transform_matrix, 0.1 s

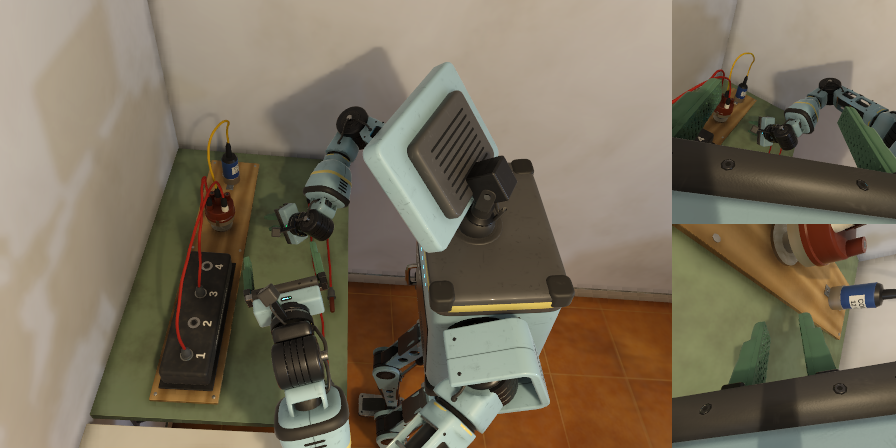R 473 -326 108, 65 -48 -59, 39 -45 80, 29. L 405 100 535, 21 -97 -7, -96 -22 19, 110. Base. Camera 359 615 1266, -5 -63 -77, -100 -2 9
right matrix: 0.649 0.394 0.651 0.473 0.753 -0.454 -0.476 -0.326 0.109 0.799 -0.591 0.108; gripper: 0.029
left matrix: 0.205 -0.956 0.212 0.405 -0.027 -0.222 -0.975 0.100 0.978 0.194 -0.072 0.535; gripper: 0.110
base: 0.000 0.000 0.000

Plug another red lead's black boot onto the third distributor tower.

right matrix: 0.625 0.536 0.568 0.445 0.765 -0.275 -0.583 -0.387 -0.157 0.799 -0.581 0.103
left matrix: 0.206 -0.955 0.212 0.406 -0.028 -0.222 -0.975 0.100 0.978 0.195 -0.072 0.534
